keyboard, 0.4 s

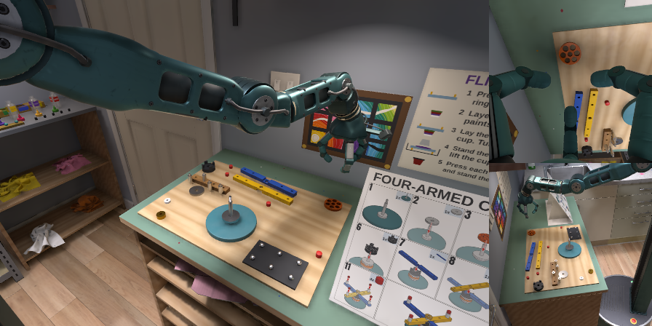R 278 384 649, 0 100 0, -93 0 -37, 55, tips 0 -35 140, 31 18 141, -31 18 141. Base. Camera 547, -1 50 87, 100 1 0

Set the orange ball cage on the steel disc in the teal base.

> f33
